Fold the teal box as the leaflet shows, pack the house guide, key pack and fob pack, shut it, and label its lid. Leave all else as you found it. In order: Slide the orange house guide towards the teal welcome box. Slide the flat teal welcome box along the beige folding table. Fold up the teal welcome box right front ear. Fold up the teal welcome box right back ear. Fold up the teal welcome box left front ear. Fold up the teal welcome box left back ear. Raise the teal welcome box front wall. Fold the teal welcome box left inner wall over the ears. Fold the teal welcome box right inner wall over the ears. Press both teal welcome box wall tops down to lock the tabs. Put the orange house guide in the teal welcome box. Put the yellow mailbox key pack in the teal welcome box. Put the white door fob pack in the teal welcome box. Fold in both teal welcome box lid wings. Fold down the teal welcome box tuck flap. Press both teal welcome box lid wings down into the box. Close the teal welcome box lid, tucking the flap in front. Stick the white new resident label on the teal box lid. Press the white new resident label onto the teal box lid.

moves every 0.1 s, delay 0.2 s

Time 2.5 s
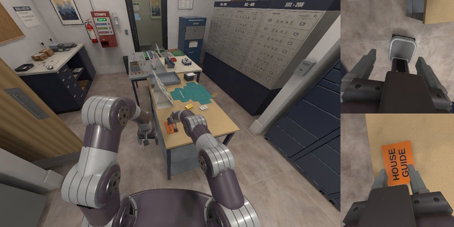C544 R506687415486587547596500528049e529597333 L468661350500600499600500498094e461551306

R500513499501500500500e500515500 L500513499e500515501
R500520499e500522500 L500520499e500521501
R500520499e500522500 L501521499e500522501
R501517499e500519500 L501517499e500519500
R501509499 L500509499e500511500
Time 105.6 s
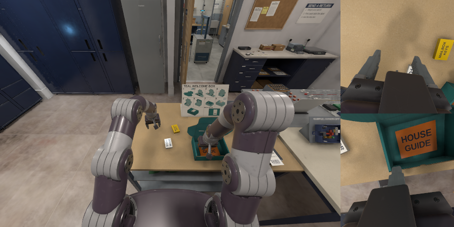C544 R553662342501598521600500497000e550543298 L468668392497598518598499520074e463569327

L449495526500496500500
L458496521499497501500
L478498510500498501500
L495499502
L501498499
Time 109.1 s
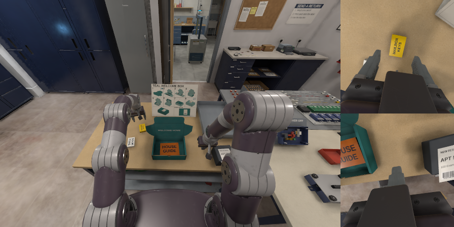C544 R553662341501598521600499497000e551543298 L443666407495598517596500527074e450580334

hold
hold
L500516500
L500534501
L500543501
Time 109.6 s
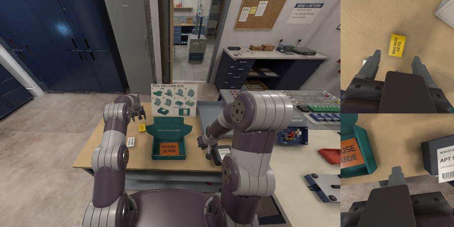C544 R552662342501598521600499497000e550543298 L442667407495598517596500527074e449580334

L499541502
L500541501
L500539501501501500500
L500530500
L500518499
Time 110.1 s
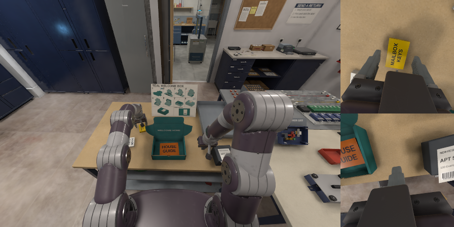C544 R552662341501598521600499497000e550543297 L442689408495599516596500526074e449594339

L500507499
hold
hold
L500500499500500500495
hold
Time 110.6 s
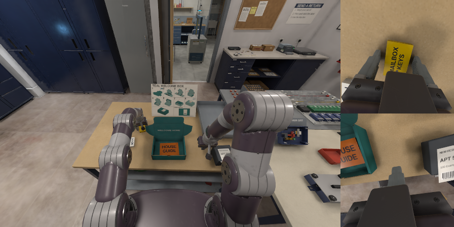C544 R552662342501598521600500497000e550543298 L442696409495598517597500526074e448601341

hold
L500500499500500500495
hold
L500500499500500500495
hold
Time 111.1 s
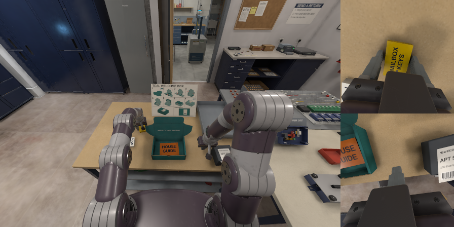C544 R552662342501598521600500497000e550543298 L442696409496599517597500526064e448601341

L500500499500500500495
hold
L500500499500500500495
hold
L500500499501500500495
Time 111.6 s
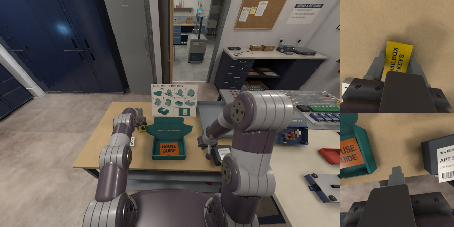C544 R552662342501598521600500497000e550543298 L442696409496599516597500526051e448601341

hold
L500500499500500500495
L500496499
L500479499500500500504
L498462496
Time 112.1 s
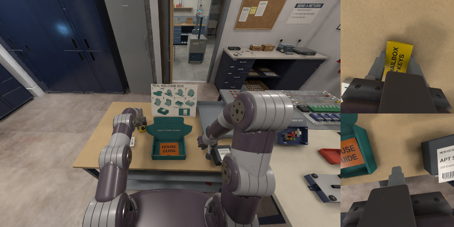C544 R552662342501598521600500497000e550543298 L442696408496599516597500526050e448601341

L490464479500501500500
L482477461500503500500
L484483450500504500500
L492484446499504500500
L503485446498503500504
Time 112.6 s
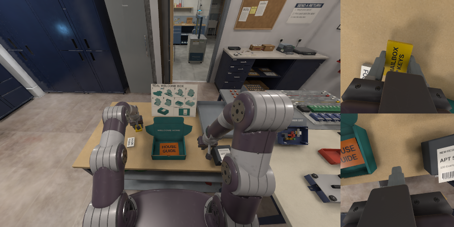C544 R552662341501598521600500497000e550543298 L437683398496598518597500523051e446584335

L512485446498503500504
L521486449499504500500
L529487452499504500500
L536488458499504500504
L542490464499504500500
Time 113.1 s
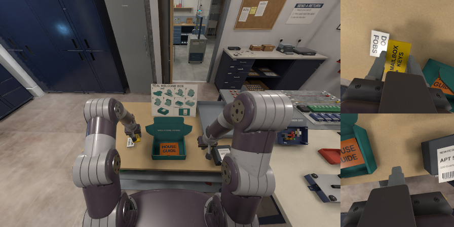C544 R552662342501598521600499498000e550543298 L440676374497598518599500517050e447564321

L548492471499504499500
L553493478499504499500
L556495485499504499500
L557497491500504499500
L558499497500504499500
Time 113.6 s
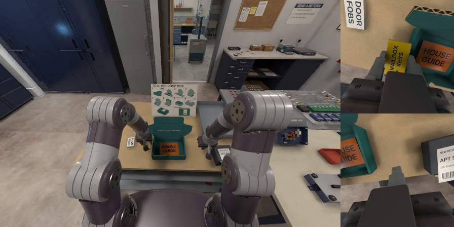C544 R552662342501598521600499497000e550543298 L465671356498598517600501510050e459555310

L557500501500504499500
L557501505500504499500
L557502508500504499500
L556502511500504499500
L552502513500504499500
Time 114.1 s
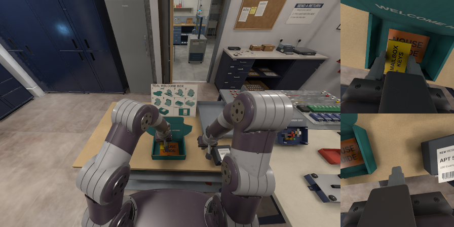C544 R552662342501598521600499497000e550543298 L494671356498598517600501503050e475557309

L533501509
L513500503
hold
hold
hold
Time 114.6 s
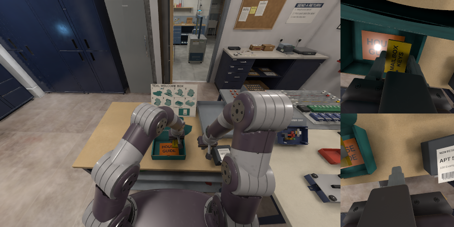C544 R552662342501598521600500497000e549543298 L511672360500599517600501499050e485563311

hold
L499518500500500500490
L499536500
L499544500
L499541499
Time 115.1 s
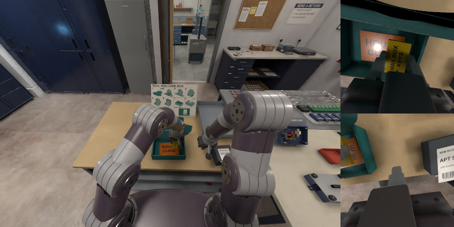C544 R552662342501598521600500497000e550543298 L511677360500599517600500499050e486565312

L499530499
L499517499501501499517
L499512499
hold
hold
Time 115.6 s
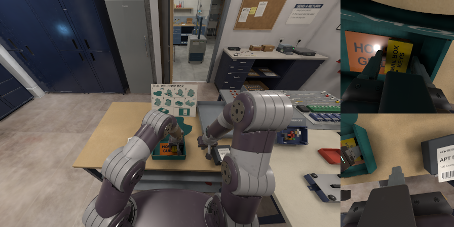C544 R552662342501598521600500497000e550543299 L511692361500599517600500498067e490577319

L500500499
hold
hold
L500481499
L500463499
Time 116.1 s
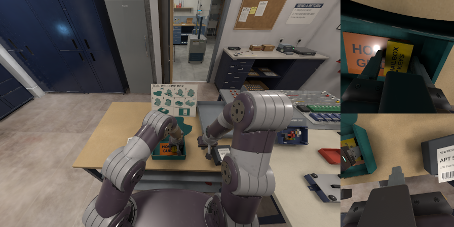C544 R552662342501598521600500497000e550543298 L511693360500598517600500498067e490578319

L499453499
L495456498499499500507
L475471499498498500500
L452489501497498500500
L439497500497497500500
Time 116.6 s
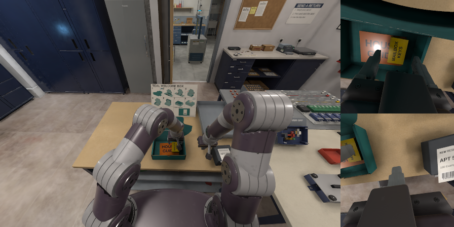C544 R552662342501598521600500497000e550543298 L510676360501598517600500499074e486566313

L437498500497497500500
L438498499496497501500
L439498499496496501500
L439500501496496501500
L439502503497497501500
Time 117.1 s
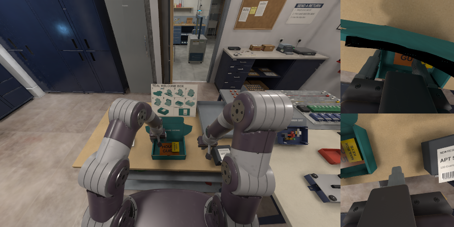C544 R552662342501598521600500497000e550543298 L479673361501599511600499504074e470560315

L439505505497497501500
L439507507497497501500
L441511510496496500500
L443515513497496501500
L446520517497497501500
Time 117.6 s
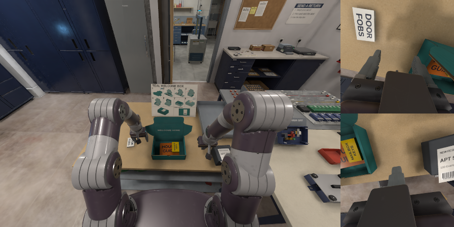C544 R552662342501598521600500498000e550543298 L451676364501600506600499509074e452562319

L451521518497497501500
L469514512
hold
hold
hold
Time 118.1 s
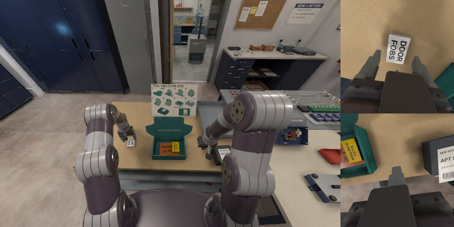C544 R552662341501598521600499498000e551543297 L427685372501600499599499515074e438575327

hold
hold
L500516501
L500531501
L500529500
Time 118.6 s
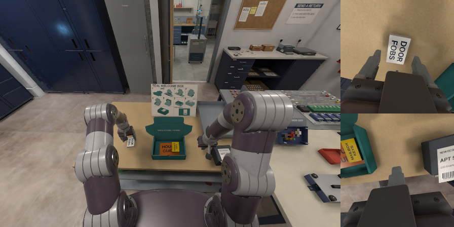C544 R552662342501598521600499498000e550543298 L426685373500600500599500515074e437575327

L500518500
hold
L501501499
hold
L500500499500500500495
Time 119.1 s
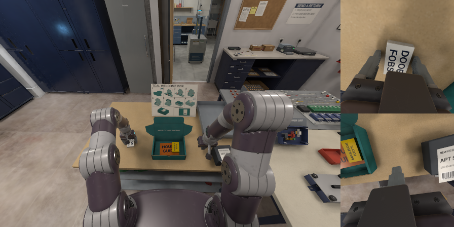C544 R552662342501598521600499498000e550543298 L426696373500600500599500515074e437584331

hold
hold
L500500499500500500495
hold
L500500499500500500495
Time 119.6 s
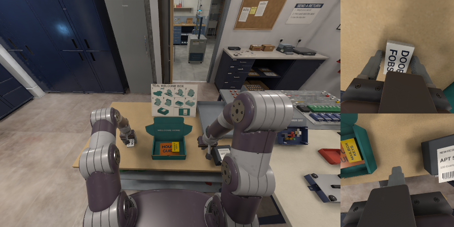C544 R552662342501598521600499497000e550543298 L426696373500600500599500515068e436584331

hold
L501500499501500500495
hold
L500500499500500500495
hold
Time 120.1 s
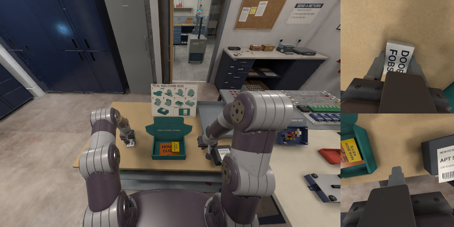C544 R552662342501598521600499497000e550543298 L426696373500600500599500515053e437584331

L500500499500500500495
hold
L500500499500500500495
L500497499
L500479499500500500504
L503462498
L519462491500502500500
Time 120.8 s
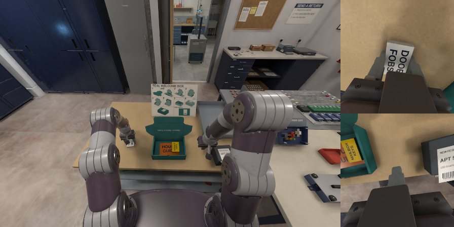C544 R552662342501598521600499498000e550543298 L426695373500600500599500514050e437583331

L536472483499503500500
L545478479499504500500
Re500501501 L546481478499504499500e526474488
L546483479500504499500
L547485480500503499500
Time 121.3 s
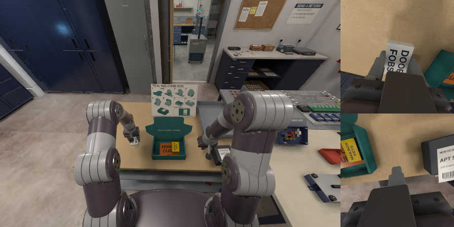C544 R552662342501598521600499497000e550543298 L440680366499600500599501510050e445569324

L550487483499503499500
L552490488499504499500
L553493494499504499500
L553495499500504499500
L553497503500504499500
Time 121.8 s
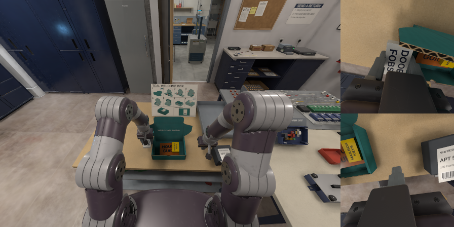C544 R552662342501598521600499497000e550543298 L463673358500600500600500505050e459560318

L550499505500504499500
L532499504
hold
L501499500
hold
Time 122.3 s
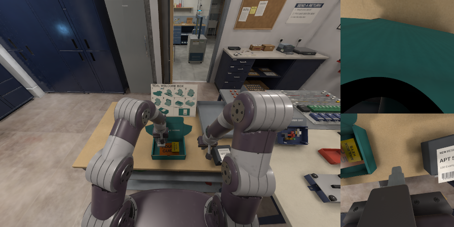C544 R552662342501598521600500497000e549543298 L487672359500600500600500499050e472562317

hold
hold
L500517499500500500490
L500535499
L500544499
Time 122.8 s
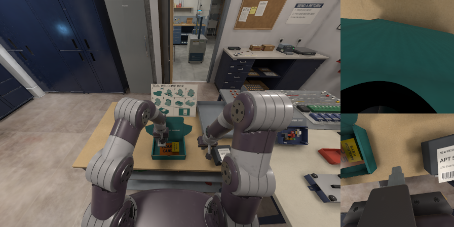C544 R552662342501598521600500497000e550543298 L487673360500600500600500498050e472562317

L500542500
L500530499
L500517498501500500518
L500507498
hold
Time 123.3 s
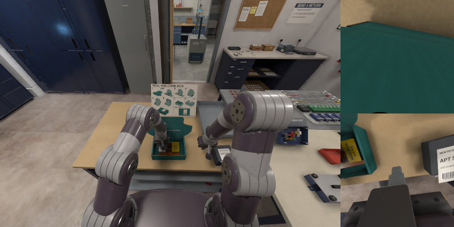C544 R552662342501598521600500497000e550543297 L488692359500600500600500499048e475575325

hold
hold
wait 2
R498498509500487500536 L499486499
R496496519501475500500 L499473499
R495495524501468501500 L500465500
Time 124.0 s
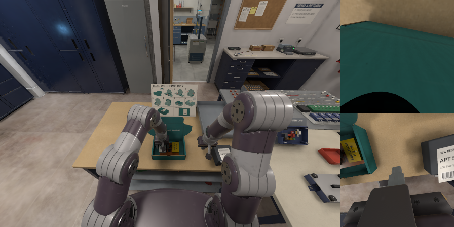C544 R552662342501598521600500497000e550543298 L488693360500600500600500498067e476576326

R495495526501463501500 L500461499
R494495530501459501500 L494460498500505500500
R493495532502457501500 L478469498502520498500
R493494532502456501500 L463480498504535496470
R493494532502456500500 L456485498505542495500
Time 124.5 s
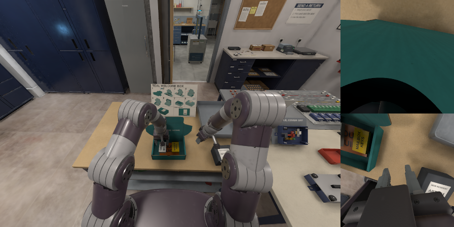C544 R550660353489597519588501547036e553547304 L487678360500600501600500498066e472564318

R493494532502457500500 L455485501506543495500
R493495532502457501500 L457485505506542495500
R495495528501462501500 L460484511505543496500
R497497515501479501500 L465483520505543496500
R499499504 L471482527506543496500
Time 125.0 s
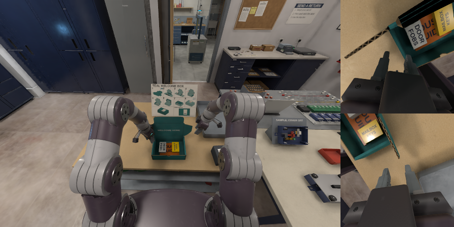C544 R547657373475597504520501598036e555557317 L466667361513599506573494431036e456556313

R500499499501500500500 L479481532506542495500
L487482531505537496500
L494490518503522498500
L499497505
hold
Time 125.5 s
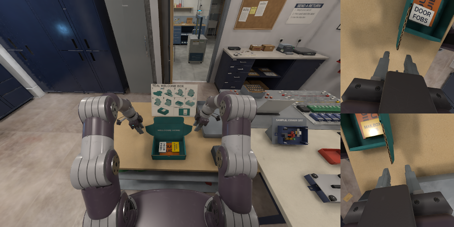C544 R547657377474597500501500600036e555561320 L453657375525597500505499400036e446561319

hold
L500499499
L501499500
R483499497 L517499498
R460499494500499500471 L538499495500500500471
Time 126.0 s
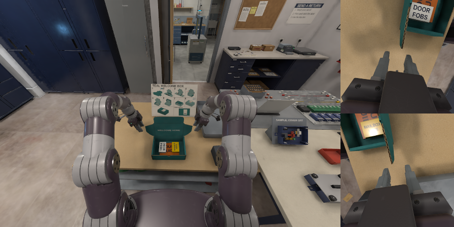C544 R547657377474597500502500600036e555561320 L453657377526597499499500400036e446562320

R462498493 L536499495
R482498496 L517499496
L505499498
R497500499500501501500 L504500499500499499500
R496499495500513501500 L504500495500487499497
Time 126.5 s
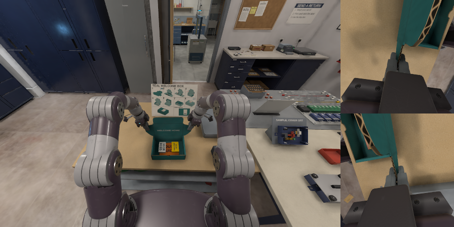C544 R535657375475597500501500600007e549560319 L464657375525597500499500400008e451561319

R496499489500529501500 L504500489500471499506
R494499485500539500500 L506500485500461499500
R492499485500543500500 L508500484500458500500
R490499487500543501500 L510499486500457500500
R489499489500543501500 L512500489500457499500
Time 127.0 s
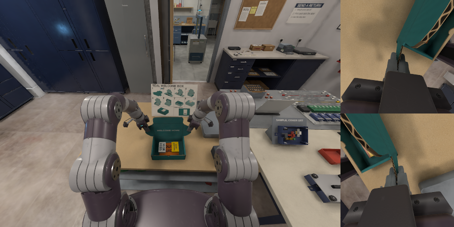C544 R534657372476597509535500594007e548555314 L465657372524597509534500406007e452556314

R487499490500543501500 L514500490500458499500
R486498491500543501500 L514499491500458499500
R485498493500542501500 L515499494500458499500
R485499496500542500500 L515499496500458499500
R485499498500541500500 L516500498500459499500
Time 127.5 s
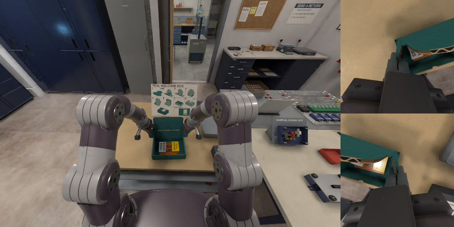C544 R529657367490597524592500540007e541549307 L470657367511597524591500458007e458550306

R485499500500538500500 L515500500500462499500
R489498500500527501500 L511500501500473500500
R495498500501511500517 L505500500500489500517
R501498493501492500500 L499500493500508500500
R507499483500477500513 L493499483500523500503
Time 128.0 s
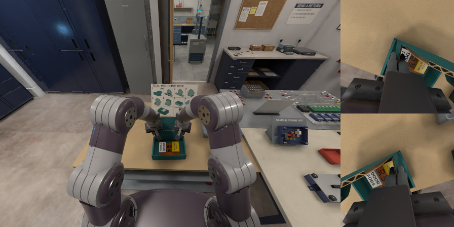C544 R523657366507597525596500473007e533550306 L476657366494597525597500525007e466551305

R515499471500469500500 L486499471500531500500
R522499462500467499500 L480499461501533500500
R515493469501471497500 L480505460502521498500
R501484486502478495500 L485512466503504496500
R491478499502482493500 L488517472504493494472
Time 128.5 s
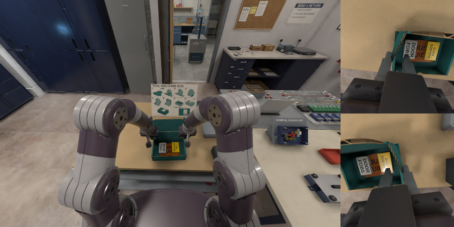C544 R527657356497596526599500511028e538545300 L471657356504597526599499488028e461546298

R488475503502481492500 L499525487505489493500
R486470502503478490528 L513533504506487491500
R483462506504477490500 L516527508505490493500
R481454512505476490500 L509512504
R479450516505476490500
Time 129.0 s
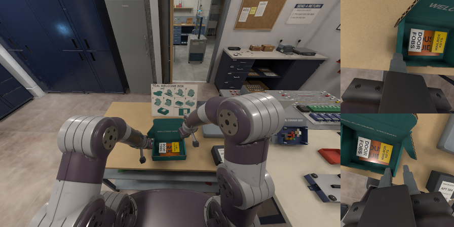C544 R524645354499596529587487548032e539540290 L469668347512593535599489495000e458556290

R479450517504476490500 L501500499
R480463525504476490500
R481480537504475489500
R482491545505475489500
R482494547505476490500
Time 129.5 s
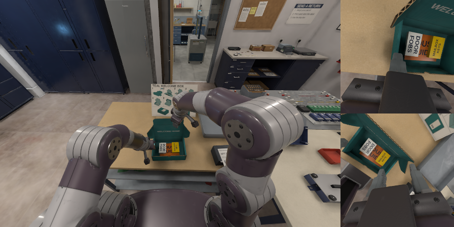C544 R514622363502593537554468578056e538538285 L471671348513592538599486499000e458561289

R488507545505476491500
R495526541505476490500
R500527527504483493500
R501513511
R501502501502498500500
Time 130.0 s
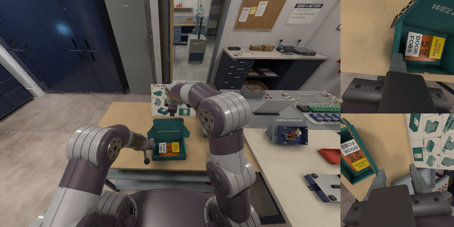C544 R507624386501590543508457590056e531547301 L471671348513592538599486499000e458561288

hold
hold
hold
hold
hold
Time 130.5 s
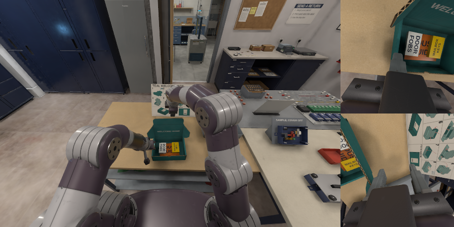C544 R507627389500589546500454589056e530549304 L471671348513592538599486499000e458561288

R502499499
hold
hold
hold
L502509496500498500500
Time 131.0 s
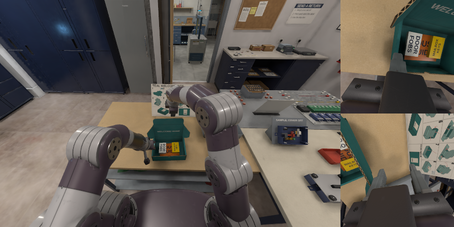C544 R507627389500589546500454589056e531549304 L471671348513592538599486499000e458561288

R500499494 L503518493500497500500
R499499472500499500500 L502518494
R498499449500498500500 L500511496
R499503443500498500500 L500505497
R501508449
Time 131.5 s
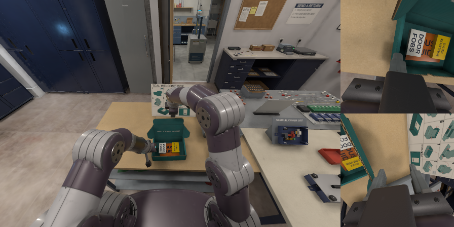C544 R507628385500589545500455589056e531547300 L472677346512592537599486502000e458565288

R501512461
R501514469
R501518476
R500523481499500500503 L499505497
R500528488
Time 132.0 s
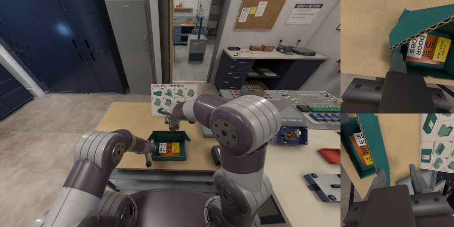C544 R507631362499589546498454589055e534540286 L472677347512591538599486502000e458566289

R500531495499500500504
R500530503497500500500
R500528509496500500500
R499525510497500499500
R499523509497500499482
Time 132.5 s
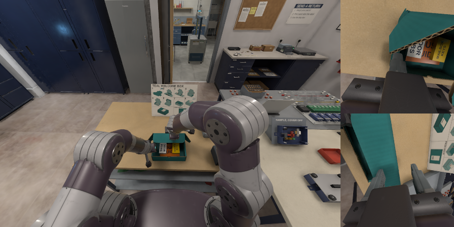C544 R507643357499589545498455589061e531542290 L472677347513591539599486502000e458566289

R499518511
R500513513498500500471
R500510509
R500504505
hold
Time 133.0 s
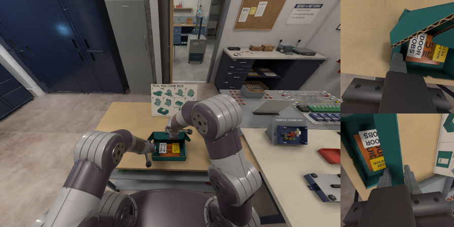C544 R506654362499592539498461592029e527548300 L472677347513591539599486502000e458566289

R500497500501500500540
R500480493501500500540
R500460486500500500533
R500446485
R503445487500502501500
